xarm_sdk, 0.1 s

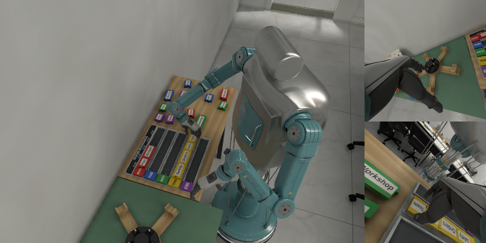R 292 -272 52, 1 0 -100, -76 65 -1, 35, tips 15 12 124, 15 81 125, 7 43 71. L 402 237 323, 0 0 -100, -100 0 0, 96, tips 15 12 123, 21 -106 124, 4 -106 125. Base. Camera 655 804 1450, -18 -64 -75, -96 29 -2
right.set_servo_cartesian([292.5, -272.2, 52.3, -179.6, 0.3, -130.7])
right.set_gripper_position(310)
right.move_thumb(14.5, 12.0, 124.5)
right.move_index(14.9, 80.6, 125.3)
right.move_middle(6.6, 43.3, 70.9)
left.set_servo_cartesian([402.1, 237.2, 322.6, -180.0, 0.0, -90.0])
left.set_gripper_position(850)
left.move_thumb(15.2, 12.0, 123.1)
left.move_index(21.2, -105.7, 124.2)
left.move_middle(4.1, -106.2, 125.3)
base.move(0.0, 0.0, 0.0)

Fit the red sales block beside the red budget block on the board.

right.set_servo_cartesian([287.9, -290.8, 62.1, -179.7, 0.5, -145.4])
right.set_gripper_position(312)
right.move_thumb(14.6, 12.1, 124.4)
right.move_index(14.9, 80.4, 125.3)
right.move_middle(6.6, 43.4, 73.8)
left.set_servo_cartesian([402.0, 237.0, 322.6, -180.0, 0.0, -90.0])
base.move(0.2, -0.1, 0.0)
